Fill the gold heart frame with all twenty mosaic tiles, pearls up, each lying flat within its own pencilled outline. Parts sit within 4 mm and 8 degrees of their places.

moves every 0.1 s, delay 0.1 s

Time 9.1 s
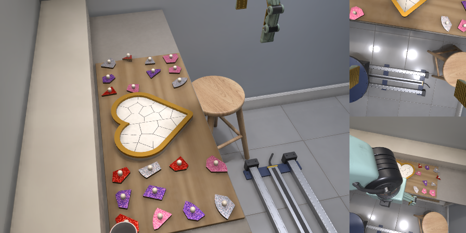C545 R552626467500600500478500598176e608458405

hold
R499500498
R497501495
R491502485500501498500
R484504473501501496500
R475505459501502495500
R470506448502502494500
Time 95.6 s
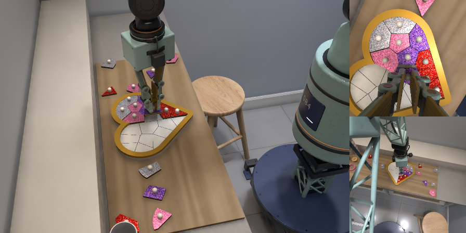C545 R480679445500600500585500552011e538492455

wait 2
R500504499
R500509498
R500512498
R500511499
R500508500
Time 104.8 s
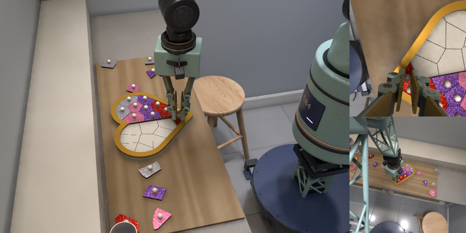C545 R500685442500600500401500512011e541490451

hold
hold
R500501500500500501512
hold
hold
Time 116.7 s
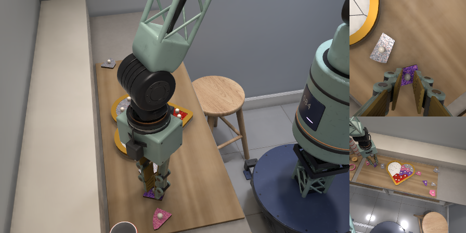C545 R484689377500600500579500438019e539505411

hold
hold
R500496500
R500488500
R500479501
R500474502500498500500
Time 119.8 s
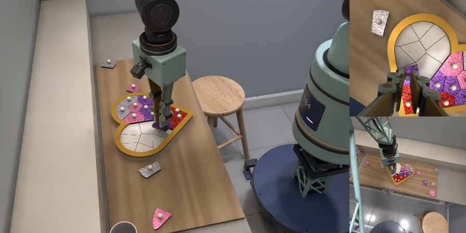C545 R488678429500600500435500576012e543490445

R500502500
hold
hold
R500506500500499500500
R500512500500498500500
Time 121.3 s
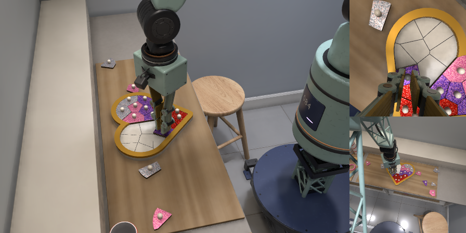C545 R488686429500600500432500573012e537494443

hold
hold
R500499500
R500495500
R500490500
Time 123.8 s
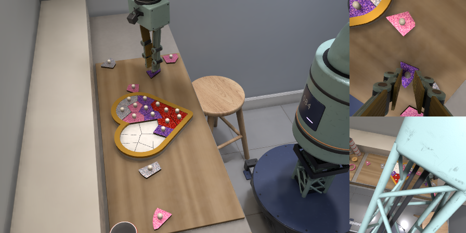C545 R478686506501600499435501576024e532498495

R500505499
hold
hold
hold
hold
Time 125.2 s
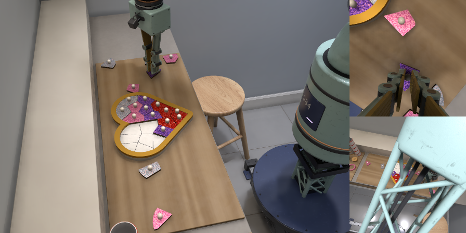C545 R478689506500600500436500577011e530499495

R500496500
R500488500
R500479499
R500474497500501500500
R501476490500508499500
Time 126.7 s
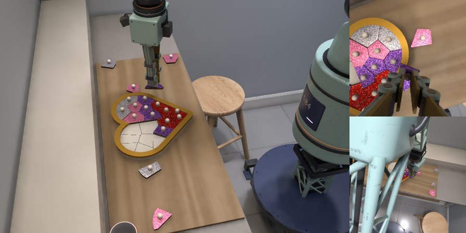C545 R481676469500600502533499594011e540489471

R504501457498535500500
R504501457498535500500
R504500457498535500500
R503500457498535500500
R503501457498535500500
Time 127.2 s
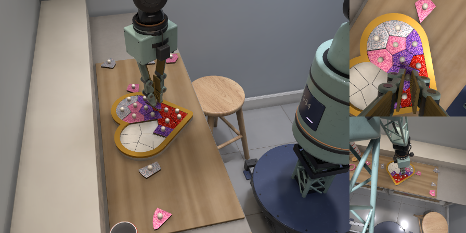C545 R482676447500600501582499557011e541489457

R503502457498535500500
R504502457499534500500
R504503458499534500500
R503505462498531500500
R502505474498521500500
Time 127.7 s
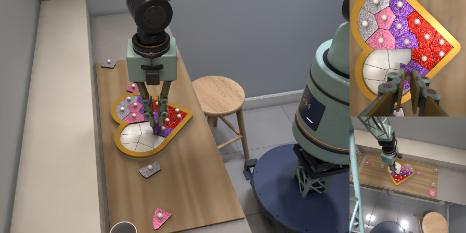C545 R484677425500600502600500498011e542491443

R501505486498511500500
R500504495
R500503499
hold
hold
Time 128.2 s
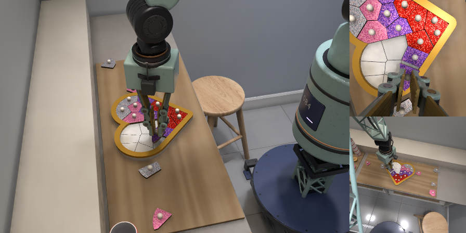C545 R484679420500600500599500483011e541493439

hold
R500506500
R500511500
R500515499
R500512500500501501500
R501509500
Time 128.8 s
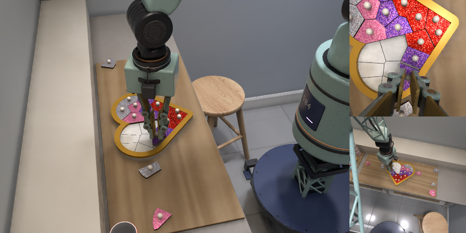C545 R484683420500600500599500484011e538495438

R502505500
R501503500
hold
R500501500
hold
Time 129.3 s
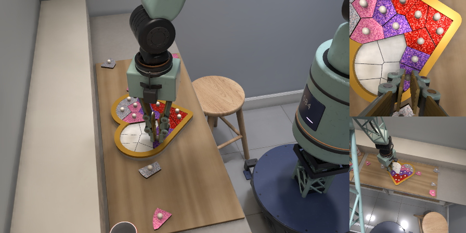C545 R485686420499600500598501483011e537496437

hold
R500501500500500500512
hold
hold
hold
hold
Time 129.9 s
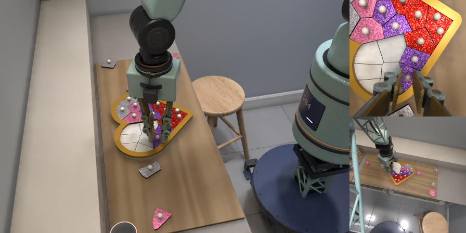C545 R485686420499600500598501483024e536497437

hold
R500497500
R500492500
R501487499
R500484497
R501485490
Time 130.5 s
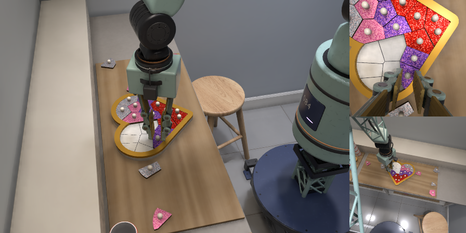C545 R485682420499600500598501483024e539495438

R501489479
R502493463
R503498449500499499500
R505500439
R504500435
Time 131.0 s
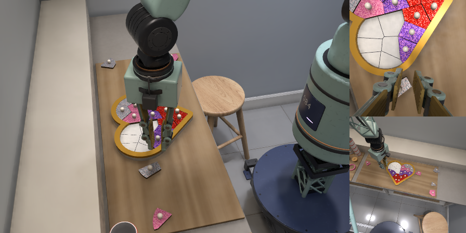C545 R486678403500600501599500483024e543493430

R504500433
R504501433
R504503437498499500500
R504505443
R503510455
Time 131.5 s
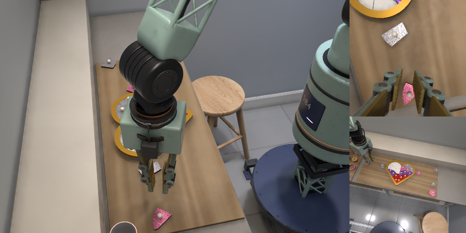C545 R487679370500600502599500484024e546500410

R502514470
R501517485
R500518494
R500516499
R500513501
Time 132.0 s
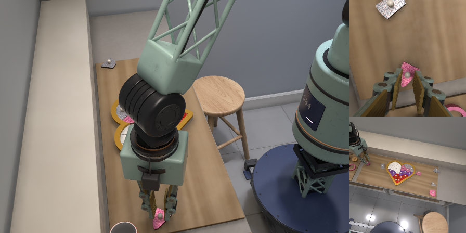C545 R488686358500600501599500484024e545507400

R500507501
R500503500
hold
hold
R500500500500500500476
hold
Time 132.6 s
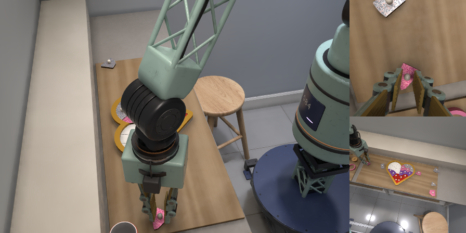C545 R488689358500600500599500484024e543508400

hold
hold
hold
hold
R500496500
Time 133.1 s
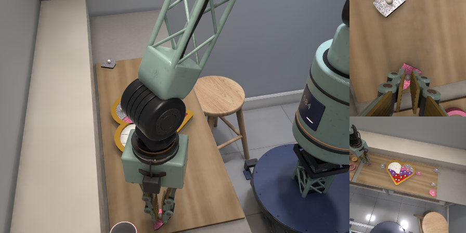C545 R488689358500600500599500484012e543508400

R500487500
R500479501500499500500
R499474502500498500500
R497477509500491499500
R495481520500481499500
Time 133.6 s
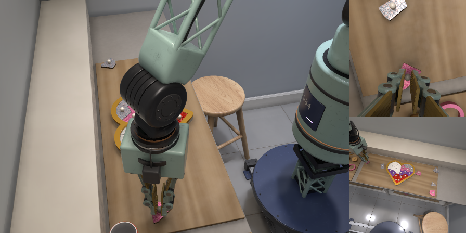C545 R488680359499600500599501487012e546504403

R492489530500472499500
R490495536500467500500
R489499537501464500500
R490500538501463500500
R490501538502463500500
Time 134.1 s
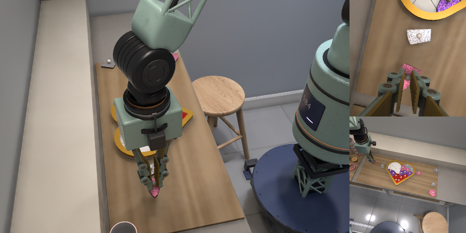C545 R483676375500600499591500540012e546499413

R490500538501464500500
R490500537501464500500
R490501538501464501500
R490501537501464501500
R490501537501464501500
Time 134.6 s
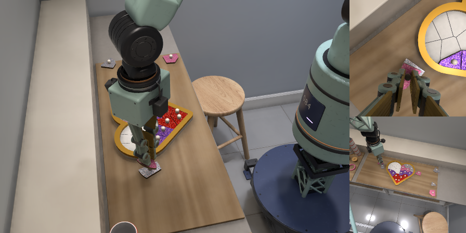C545 R479676395500600499548501588012e542497425

R490503537502464500500
R490504537502464500500
R492505529501472500500
R495505518501483501500
R498505507501493501500
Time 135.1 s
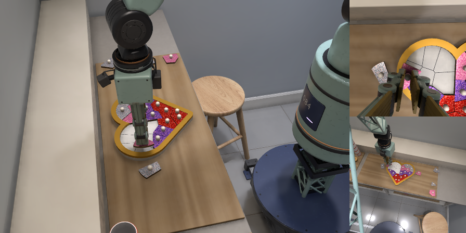C545 R474678412501600499492501600012e537497435

hold
R500502500501499500500
hold
hold
hold
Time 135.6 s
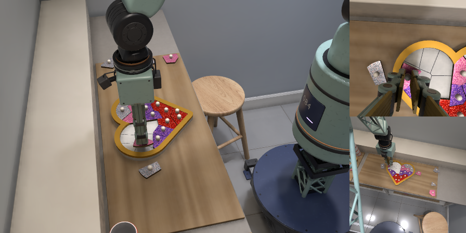C545 R474680413500600500488500599012e536497436

R500504500500501500500
R500508500
R500511500
R500511500
R500509500
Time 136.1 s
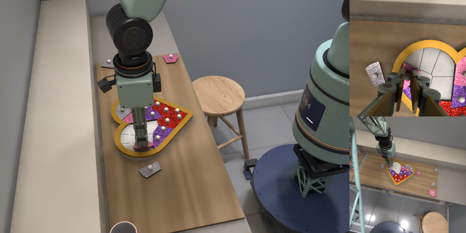C545 R474683413501600500489500599012e535499435

R500507500
R501504499
R502503498
R502502499
R501502500
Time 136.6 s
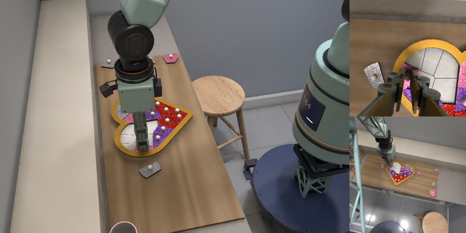C545 R474686413500600500489500599012e533501434

hold
hold
R500501500500500500512
hold
hold
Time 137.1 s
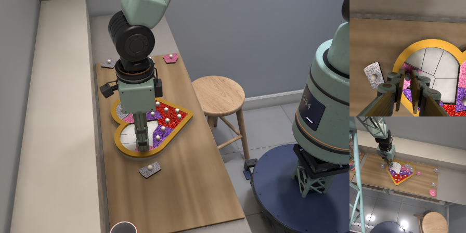C545 R474686413500600500488500599018e533501434

hold
R500499500
R500495500
R500489500
R500484502500501500500
R500484505500502500500
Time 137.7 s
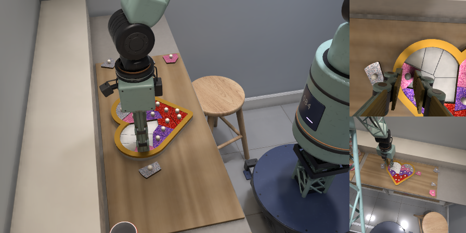C545 R474684413500600500489500599024e534500434

R499487517500507500500
R499491531500512500500
R499495549500519500500
R499498561500524500500
R499501569500527499500
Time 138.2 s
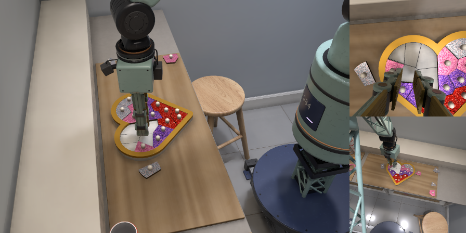C545 R474678425500600500505500600024e537495443

R498500571501528499500
R498500572501528500500
R499500573502529500500
R499500574502529500500
R498500573502528499500
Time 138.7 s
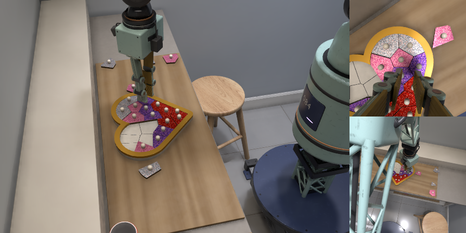C545 R474678461500600498553502585024e536493466

R499500573502528499500
R499500573503529499500
R499500573503529500500
R498500572503528500500
R498503566503525500500
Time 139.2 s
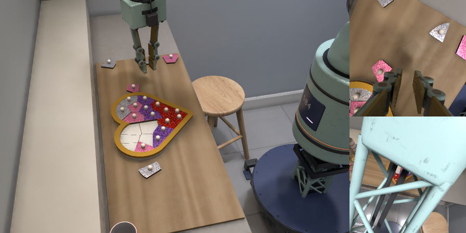C545 R474678498500600498588501548024e536493490

R498507557503522499500
R499512541503516500500
R500517525503510500500
R499518511
R499517503
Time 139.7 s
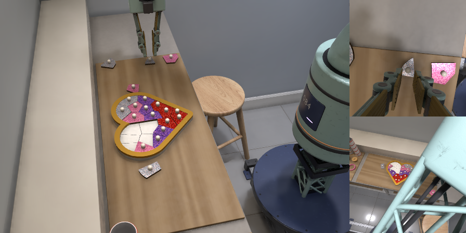C545 R474682523500600498599500516024e534498506

R500514500
R500510500
R499505500
hold
hold
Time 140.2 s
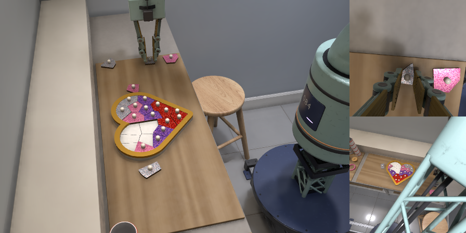C545 R474689524500600500599500515024e530502507

hold
R500500500500500500476
hold
hold
hold
hold
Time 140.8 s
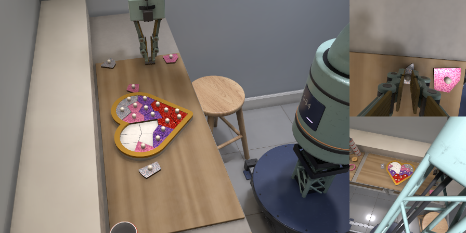C545 R474689524500600500599500515012e530502506

hold
R500499500
R500492500
R500484500
R501476498
R500474495500499500500
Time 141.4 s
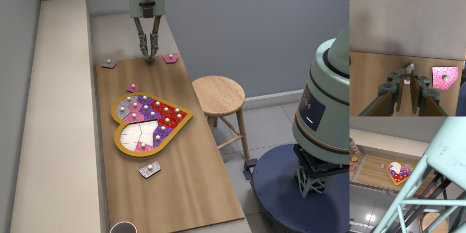C545 R474684524500600500599500515011e532500506

R499478483500495499500
R497485469500490499500
R496493450500484499500
R496498437500479500500
R495500430499477500500
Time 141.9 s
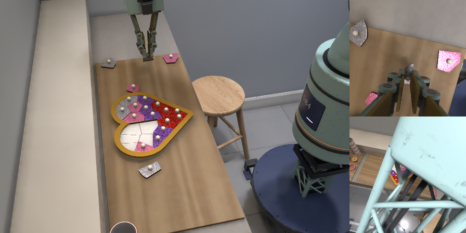C545 R473676509500600501595500532011e537494496

R495500428498476500500
R495500427498476499500
R495500426498476500500
R494500426497476500500
R494500426497476500500
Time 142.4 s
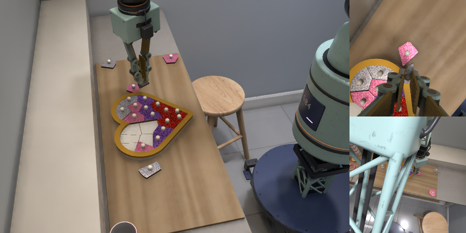C545 R470676472500600503573498568012e535493473

R494501426497476499500
R495501426497476499500
R495501427497476500500
R495502429497477500500
R495504437497480500500
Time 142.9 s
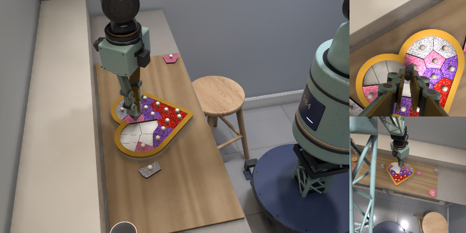C545 R467676435501600502538498592012e534496450

R496505449497483500500
R498505467497489500500
R498505483497494501500
R499504494
R499503499
